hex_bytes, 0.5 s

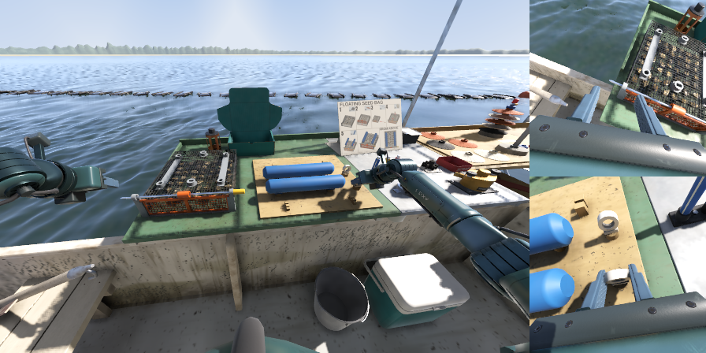R 392 438 594, -9 73 68, 99 1 12, 35. L -436 287 367, -23 67 70, 95 0 31, 56. Base. Head -4 35. Camera 483, 0 57 82, 100 0 0

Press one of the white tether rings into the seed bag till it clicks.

A7577A5157F6802809FFF8008008008008008007E7800800800800800
